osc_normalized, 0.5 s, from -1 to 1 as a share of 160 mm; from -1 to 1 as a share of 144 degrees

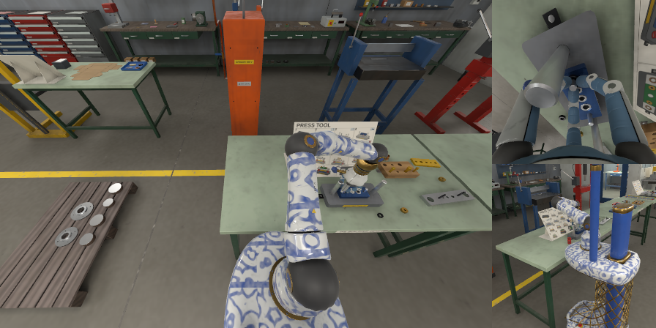R 437 -326 916, -1 0 -100, 64 -77 -1, 10, tips 0 -13 144, 12 6 144, -11 6 144. Base. Head 0 50. Camera 17 151 1604, 65 0 -76, 0 -100 0

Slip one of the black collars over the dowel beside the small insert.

[0.000, -0.001, -0.005, 0.000, 0.000, 0.000, 0.49, 0.000, -0.190, 0.075, 0.209, 0.126, 0.117, -0.210, 0.121, 0.116, 0.000, 0.000, 0.000, 0.000, 0.000]
